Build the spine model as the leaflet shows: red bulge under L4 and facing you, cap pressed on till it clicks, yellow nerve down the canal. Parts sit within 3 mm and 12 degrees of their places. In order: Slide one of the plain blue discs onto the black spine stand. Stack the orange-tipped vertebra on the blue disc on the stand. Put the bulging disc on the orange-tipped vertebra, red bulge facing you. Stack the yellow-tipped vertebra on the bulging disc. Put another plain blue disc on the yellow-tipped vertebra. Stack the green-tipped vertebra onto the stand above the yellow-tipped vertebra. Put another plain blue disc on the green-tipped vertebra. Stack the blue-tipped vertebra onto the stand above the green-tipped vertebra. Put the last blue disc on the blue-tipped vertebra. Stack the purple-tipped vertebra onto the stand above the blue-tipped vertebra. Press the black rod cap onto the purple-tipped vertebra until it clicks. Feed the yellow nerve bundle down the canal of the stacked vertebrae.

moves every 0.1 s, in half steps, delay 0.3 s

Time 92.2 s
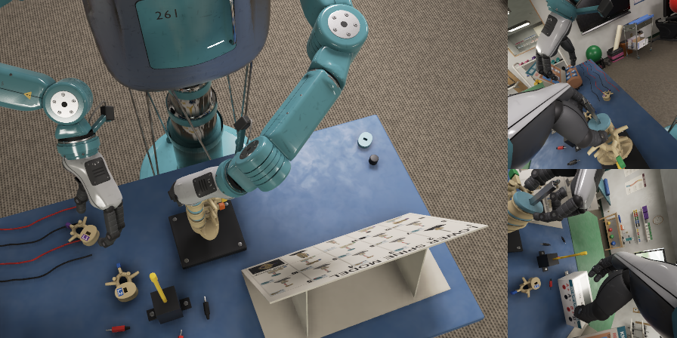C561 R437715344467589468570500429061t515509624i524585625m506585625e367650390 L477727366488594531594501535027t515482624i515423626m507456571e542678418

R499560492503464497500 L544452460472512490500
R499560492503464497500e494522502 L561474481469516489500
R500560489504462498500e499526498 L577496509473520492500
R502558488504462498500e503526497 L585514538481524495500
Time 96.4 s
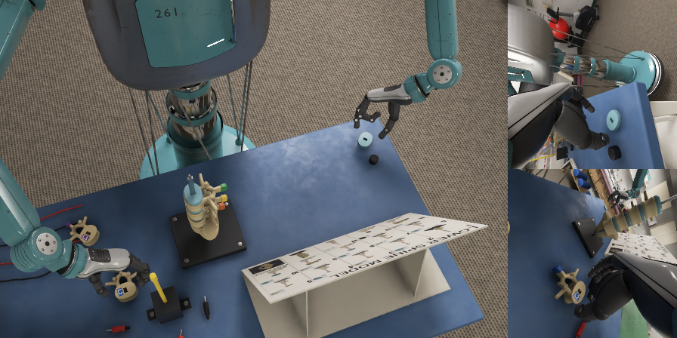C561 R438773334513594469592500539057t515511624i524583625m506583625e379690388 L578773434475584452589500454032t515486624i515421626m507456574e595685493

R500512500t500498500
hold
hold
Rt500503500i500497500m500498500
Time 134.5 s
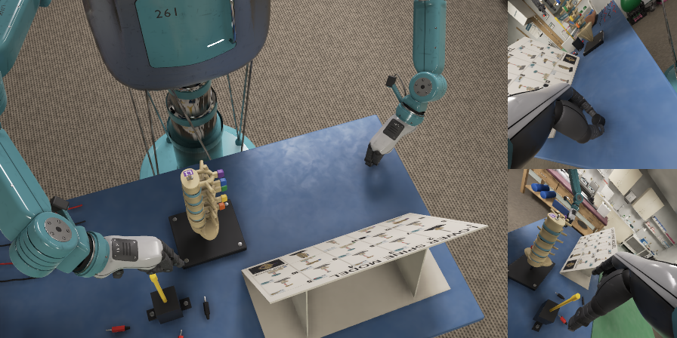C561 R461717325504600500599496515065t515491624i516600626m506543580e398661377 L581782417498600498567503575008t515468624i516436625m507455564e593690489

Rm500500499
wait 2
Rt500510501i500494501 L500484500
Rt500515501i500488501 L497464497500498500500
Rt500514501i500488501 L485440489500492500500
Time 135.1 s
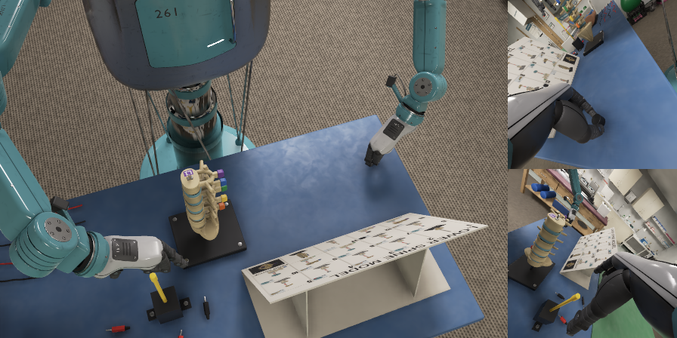C561 R461717325504600500599496515071t515488623i515604624m506544574e398661377 L581782417498600498567503575008t515468624i516436625m507455564e593690489

Rt500512500i500492499 L465426480500484500500
Rt500513500i500492499 L451418471500478500500t501495499i501506499m500500499
Rt500512500i500490500 L440418465500474500500t501493498i501507498
Rt500511500i500488500 L434420461501472502500t501491498i501509498
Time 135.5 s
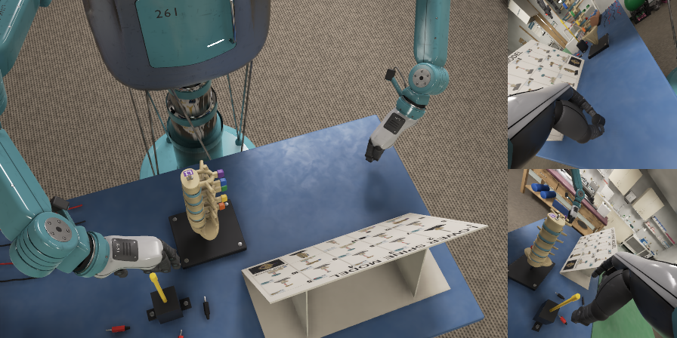C561 R461717325504600500599496515049t515503625i515591626m506544574e398661377 L579772416498600498563503577008t515468624i516436625m507455564e595686492

Rt500509500i500488500 L433424459501470502500t501490497i501510497
Rt500500499i500498500 L433426459501470502500t502488497i502511497
Rt500506499i500493499m500500498 L432424457498468501500t502487496i502513496
Rt500501500i500496500m500500501 L432424457498468501500m500499499
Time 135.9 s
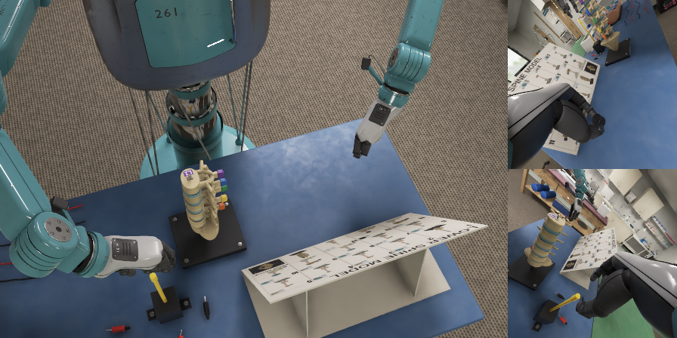C561 R461717325504600500599496515029t515517625i515578626m506544574e398661377 L565755408499600497548503588007t515468624i516437625m507456563e597678493

Rt500503500m500500501 L432424457500468500500t501487496i502514496e494506440
Rt500503500i500495500m500500501 L432426457501468502500e490504424
Rt500501500i500499500 L432426457501470502500
Ri500501500 L430426458500470500500
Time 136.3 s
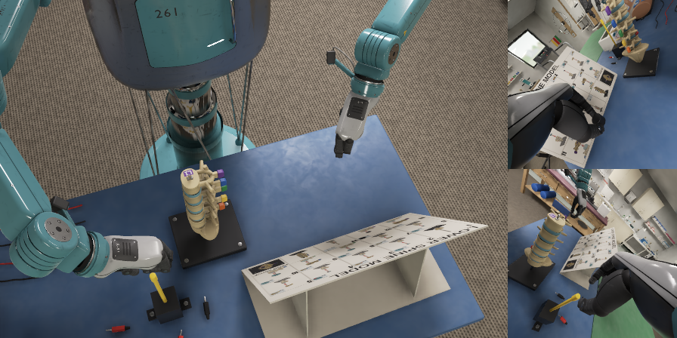C561 R461717325504600500599496515021t515522624i515572625m506543573e398661377 L553740400499600496529504596006t516467624i516437625m507455563e597679486

L428426459500470500500
L426430458500470500500
L424434458500472500500
L419442458500474500500
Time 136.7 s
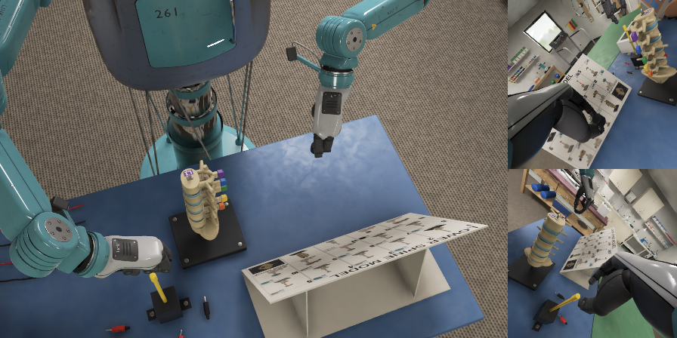C561 R461717325504600500599496515020t515523624i515571625m506543574e398661377 L536722390500600496504504600006t516467624i516437625m507455562e593680468

L415448458500476500500e419474395
L409456458500480500500t500490497i501511497e409470404
L404466458499482498500t501488496i502513496e403474415
R500500500 L400478459499486498500t501487496e397474426
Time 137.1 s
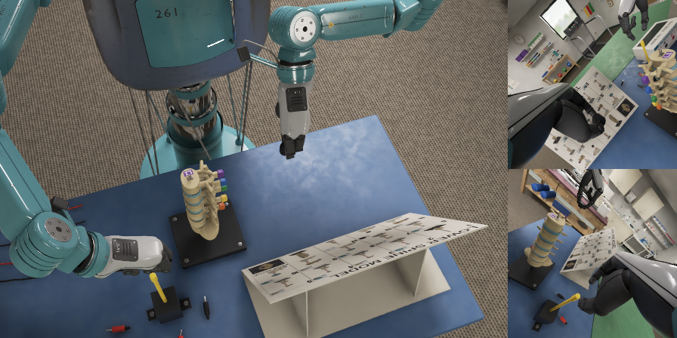C561 R461717325504600500599496515020t515523624i515571626m506543574e398661377 L519709381500600496483504598006t516467624i516437625m507455562e581678444

L399488462500490500500i502514495e401460440
L404500467500494500500e412448455
L411508470e416462466
L432510479e434486478
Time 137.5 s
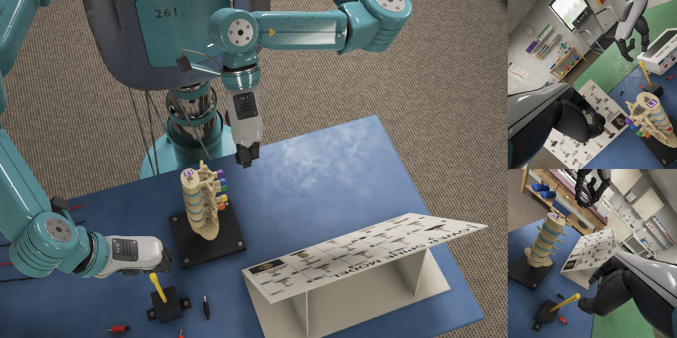C561 R461717325504600500599496515020t515523624i515571626m506543574e398661377 L498702372501600497471503596006t516467624i516437625m507455562e560672425

L455510486
L480506493
L495502498t500491498i501509498
Lt500495499i501505499
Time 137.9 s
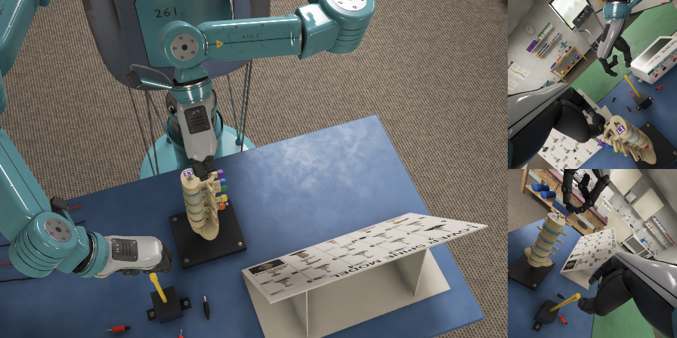C561 R461717325504600500599496515020t515523624i515571626m506543574e398661377 L481703366501600497469503595006t516467624i515438625m507455562e542664417

L500500500m500500501
L500500500500498500500
hold
hold
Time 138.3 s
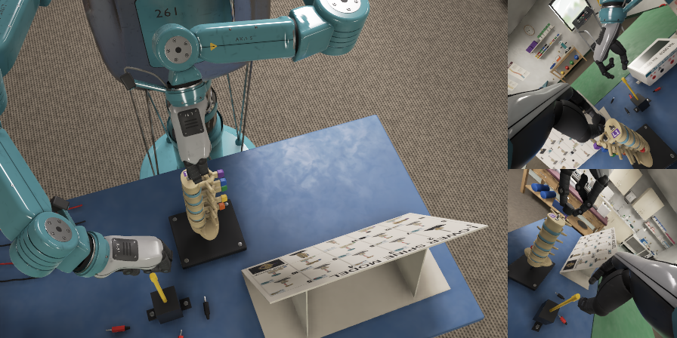C561 R462717325504600500599496515020t515523624i515571626m506543574e398661377 L479704366501600497469504595007t515468624i515437625m507455562e540665417

L494508507498500501500
L488514512494500502500
L489516509
L492516506
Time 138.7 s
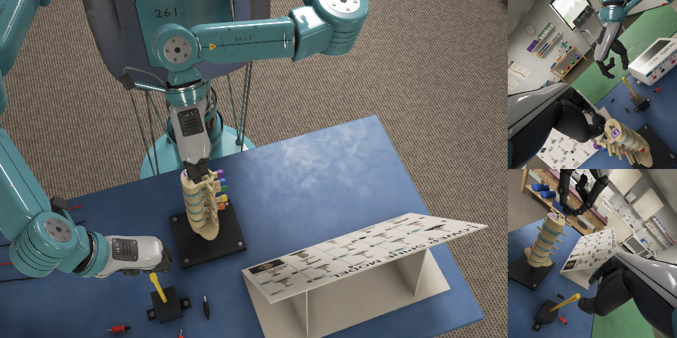C561 R461717325504600500599496515020t515523624i515571626m506543574e398661377 L479704366501600496468504595007t515468624i516437625m507455563e540665417

L497518503498500501500
L498514501
L500508500
hold
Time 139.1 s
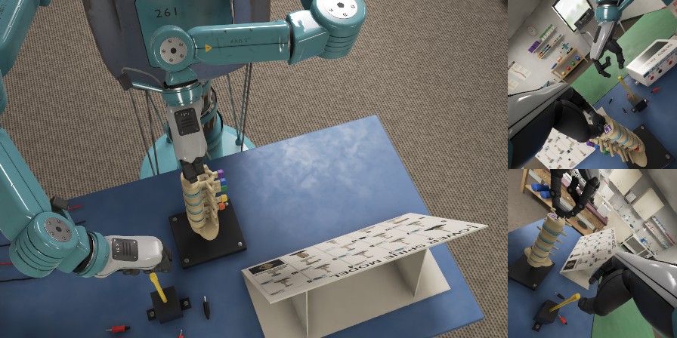C561 R461717325504600500599496515020t515523624i515571626m506543574e398661377 L477708368500600494468506595007t515468624i516437625m507455563e539667417

hold
hold
hold
Lt501490497i502510497m500501501
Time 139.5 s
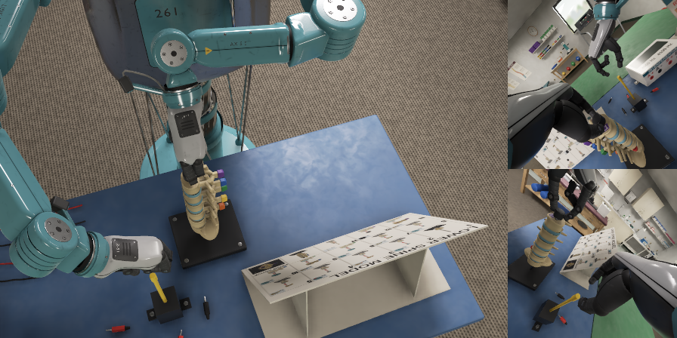C561 R461717325504600500599496515020t515523624i515571626m506543574e398661377 L477709368500600493468506595007t515468624i516437625m507455563e539668417

Lt501485495i502515495
L500502500
L500506500i502515495m500499499
L500510500
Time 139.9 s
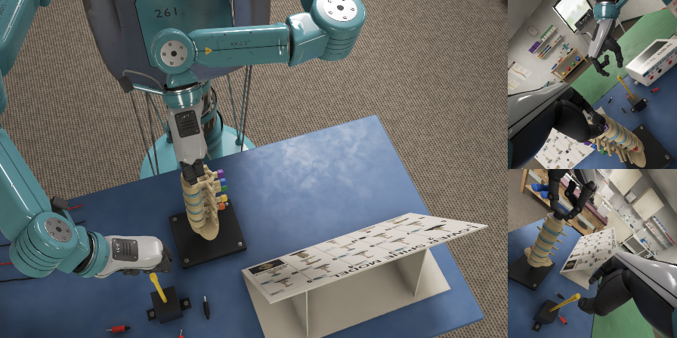C561 R461717325504600500599496515020t515523624i515571626m506543574e398661377 L477709368500600493468506595006t515468624i516437625m507455564e539668417

L500512500
L500512500
L499514498t503484495i503516495
L499514498t503481494i503520493
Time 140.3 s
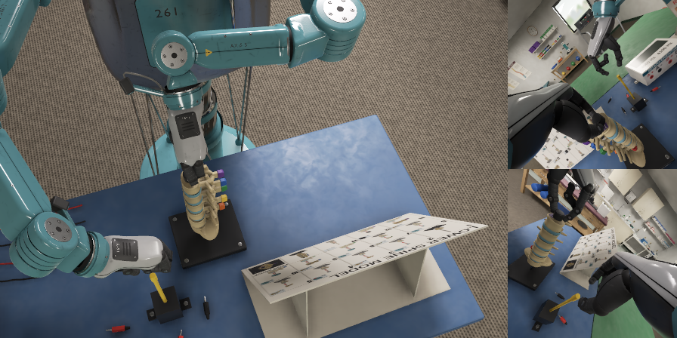C561 R461717325504600500599496515020t515523624i515571626m506543574e398661377 L477710368500600493468506595006t515467624i515438625m507455563e539669417

Lt504478492i504523491
Lt505474489i505525489
Lt505471487i505528487
Lt505468485i506531485
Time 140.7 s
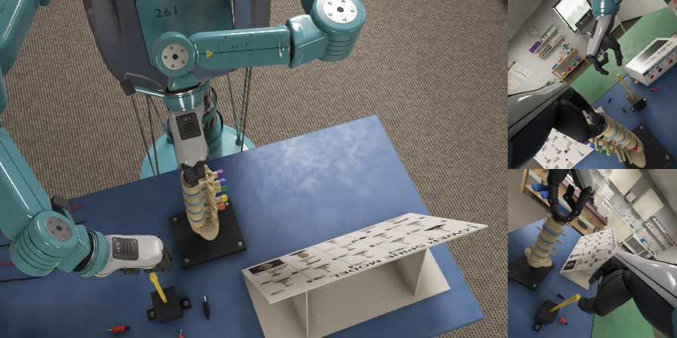C561 R462717325504600500599496515020t515523624i515571626m506543574e398661377 L477711368500600493468507595005t514466623i515438625m507455563e539670417

L497508499
L497504499
L497498497
L497494497
L497492499
